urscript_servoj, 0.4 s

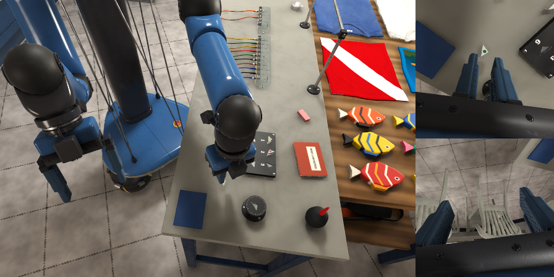R joints 11 22 123 0 -114 4, 569 -313 159, 51 -10 -85, 26 97 4, 94. L joints -25 62 33 0 -95 10, 676 -60 63, -1 0 -100, 26 97 0, 21. Torso joints 570. Camera 854 -272 623, -43 36 -83, 61 79 3
servoj([0.1956, 0.3812, 2.1488, -0.0019, -1.9819, 0.0730]) # right
rq_move(0) # right
servoj([-0.4321, 1.0809, 0.5759, 0.0004, -1.6621, 0.1731]) # left
rq_move(197) # left
set_torso([0.570])

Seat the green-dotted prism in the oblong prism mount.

servoj([0.1966, 0.3817, 2.1477, 0.0001, -1.9819, 0.0735]) # right
servoj([-0.4320, 1.0695, 0.5678, 0.0026, -1.6390, 0.1744]) # left
